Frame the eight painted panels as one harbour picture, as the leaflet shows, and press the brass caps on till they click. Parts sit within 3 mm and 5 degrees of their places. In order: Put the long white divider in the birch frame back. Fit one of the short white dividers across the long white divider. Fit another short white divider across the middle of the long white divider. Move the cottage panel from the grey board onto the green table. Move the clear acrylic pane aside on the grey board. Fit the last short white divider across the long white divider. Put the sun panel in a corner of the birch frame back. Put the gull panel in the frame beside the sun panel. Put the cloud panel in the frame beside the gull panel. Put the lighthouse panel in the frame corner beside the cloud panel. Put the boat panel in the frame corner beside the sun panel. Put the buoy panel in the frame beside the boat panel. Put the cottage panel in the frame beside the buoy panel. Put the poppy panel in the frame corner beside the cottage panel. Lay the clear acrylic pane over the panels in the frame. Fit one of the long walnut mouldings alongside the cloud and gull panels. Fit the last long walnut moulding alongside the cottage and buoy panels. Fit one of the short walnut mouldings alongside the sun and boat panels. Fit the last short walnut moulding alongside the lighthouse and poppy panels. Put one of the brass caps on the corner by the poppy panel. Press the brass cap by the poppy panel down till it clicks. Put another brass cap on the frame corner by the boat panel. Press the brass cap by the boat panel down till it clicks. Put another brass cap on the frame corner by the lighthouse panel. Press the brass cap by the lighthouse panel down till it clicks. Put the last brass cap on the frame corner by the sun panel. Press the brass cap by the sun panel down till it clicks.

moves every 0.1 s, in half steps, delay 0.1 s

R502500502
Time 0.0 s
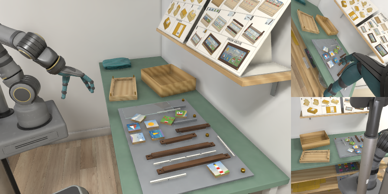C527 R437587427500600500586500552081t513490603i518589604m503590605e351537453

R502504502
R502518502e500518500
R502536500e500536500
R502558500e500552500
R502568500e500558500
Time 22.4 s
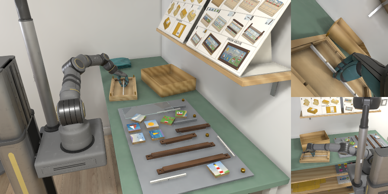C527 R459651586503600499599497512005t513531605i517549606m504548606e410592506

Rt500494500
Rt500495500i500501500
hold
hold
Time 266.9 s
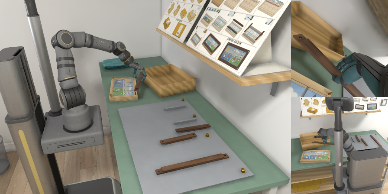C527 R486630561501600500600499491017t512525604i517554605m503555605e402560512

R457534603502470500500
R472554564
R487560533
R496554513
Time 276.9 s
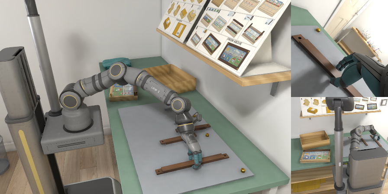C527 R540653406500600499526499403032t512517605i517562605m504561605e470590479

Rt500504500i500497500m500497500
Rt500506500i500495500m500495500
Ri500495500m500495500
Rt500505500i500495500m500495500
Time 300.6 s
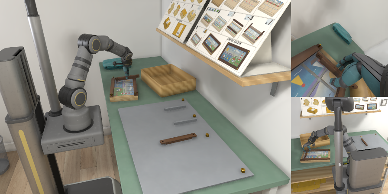C527 R464643602500600500497500600036t512515605i518564605m504564605e431565514

R504500475
R502500477
R501498484
hold
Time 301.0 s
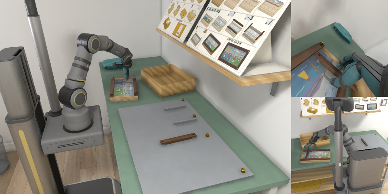C527 R465643599500600500497500600036t512515605i518564605m504564605e431563512

hold
hold
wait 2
R500500500499500496500t500501500i500499500m500499500
R496500501501500494500
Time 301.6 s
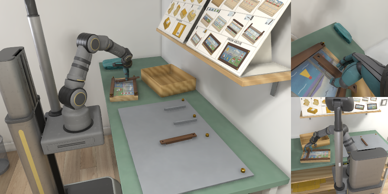C527 R465643598500600500497500600036t512515605i518564605m504564605e431563512

R493500505502498486500
R489500508501498482500
R487504508501498480500
R489506508501498482500
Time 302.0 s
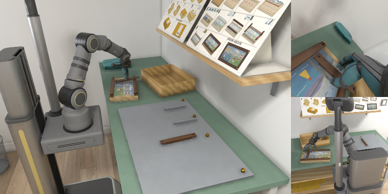C527 R464643599506600500496500600034t513516605i518563605m504563605e430563512

R493512505
R496514503
R500514500
hold
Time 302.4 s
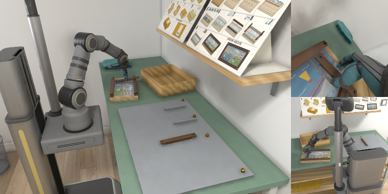C527 R463645600513599501496500600034t513516605i518563605m504563605e428562512

hold
Rt500503500i500497500m500497500
Rt500505500i500495500m500495500
Rt500505500i500495500m500495500
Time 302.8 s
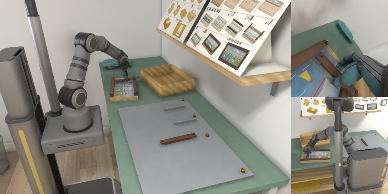C527 R463646600513599501496500600031t513518605i518561605m504561605e428563513

Rt500505500i500495500m500495500
Rt500504500i500495500m500495500
Rt500504500i500494500m500495500
Rt500499500i500494500m500495500
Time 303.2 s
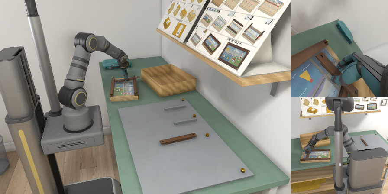C527 R463646600513599501496500600020t513523605i518555606m504555606e428563513

Rt500505499i500497499m500499499
Rt501512497i499495498m500498499
Rt502518495i499493497m500497498
Rt502516495
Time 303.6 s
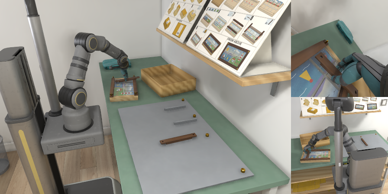C527 R463646600513599501496500600018t513523605i518554605m504554605e428563513

Rt501515495i500490497m500494498
Ri500489497
Rt501514496
hold
